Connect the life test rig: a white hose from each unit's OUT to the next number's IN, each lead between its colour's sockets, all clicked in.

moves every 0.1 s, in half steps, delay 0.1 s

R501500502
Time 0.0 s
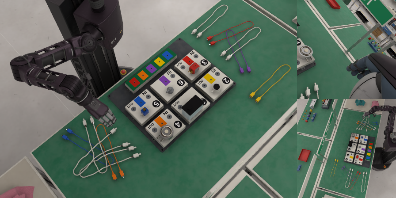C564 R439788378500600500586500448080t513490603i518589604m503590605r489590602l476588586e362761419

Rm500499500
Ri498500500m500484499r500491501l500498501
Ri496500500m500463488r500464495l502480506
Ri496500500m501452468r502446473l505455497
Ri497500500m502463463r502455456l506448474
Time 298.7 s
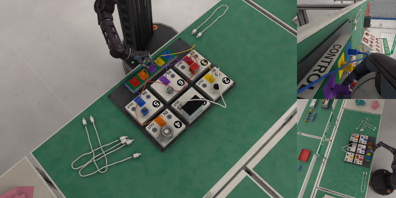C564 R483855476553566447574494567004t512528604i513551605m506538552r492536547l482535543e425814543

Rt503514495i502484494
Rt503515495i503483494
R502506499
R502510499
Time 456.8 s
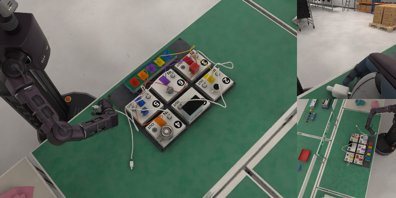C564 R414867423436576515523500597011t513522604i513556605m506536562r492533556l482533550e392800364

Rt499503500i500495500
Rt500503500i501495500
Ri501495500
Rt500503500i501494500
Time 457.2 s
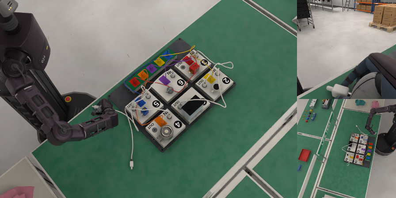C564 R414867423436576515523500597006t513525604i513551606m506536562r492533556l482533550e392800364

Ri500496499r500501499
Rt501507498i501492497m500500499r500501498l500501499
Rt501512496i502488494m500500497r500500497l500500498
Ri502488495
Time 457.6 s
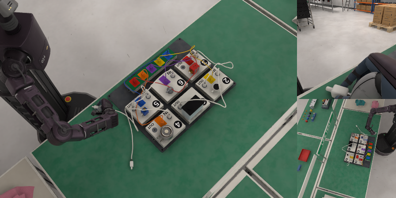C564 R414867423436576515523500597005t513525604i513549605m506536561r492534554l482533549e392800364

Rt501513497i502488496m500500497r500500498l501500498
Rm500500497r500500498l501500498
Rr500500498
hold
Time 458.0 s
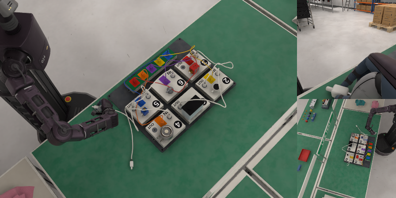C564 R414867423436576515523500597004t513526604i513549605m506537558r492534552l483533547e392800364

R498496501t501514495i502485494m500500497r500500498l500500498
R498470501t502519493i503480492r500500498
R498438501t502520492i504480491r500500498l500500498
R501408502498500497500t503521492i504479491m500501498r500501498l500501499e494446466
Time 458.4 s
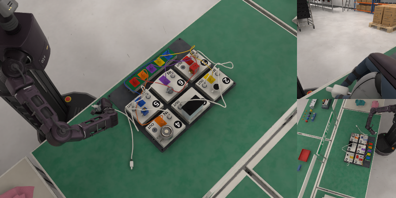C564 R414861423436576515523500597004t512526604i515549606m506537554r492533550l483533545e391797361

R506388498497500492500t502521492l500501499e493434464
R522384490494498477500e488430465
R540394480491494462500r499501499l500501499e486430468
R559410470489494452500
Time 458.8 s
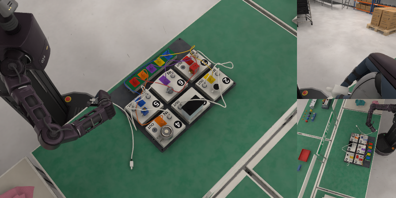C564 R419838420450586511521500598004t512526604i513549605m506538553r492534548l482534544e389782353

R574430462489494447500
R585460457489492447500
R596484452490492446500
R600498452491494448500
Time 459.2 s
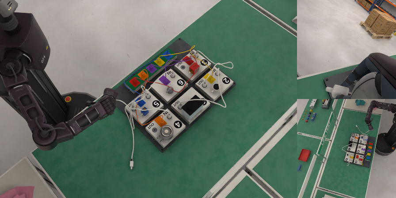C564 R435829412482598503516500599004t511526604i513549605m506538553r491535548l482535543e388776351

R599500450491494448500e508500504
R599500450490494446500e508500504
R601502449492494445500
R596504450492494445500
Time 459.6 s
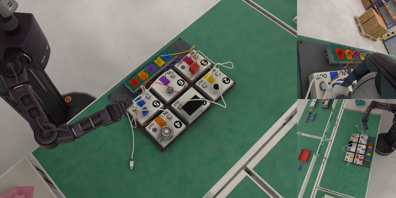C564 R461829400525597498511499599004t512526604i513549605m506538553r491535548l482535543e390777353

R592504450492494445500
R585508455492494442500
R575520461495494443500
R554554473495494450500
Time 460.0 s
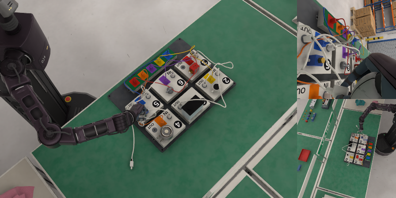C564 R479829391557582496507500600004t511526604i513549605m506538553r491535548l482535543e391781355

R537588483496496459500
R518598490498500475500e501570533
R503588498
R497556502
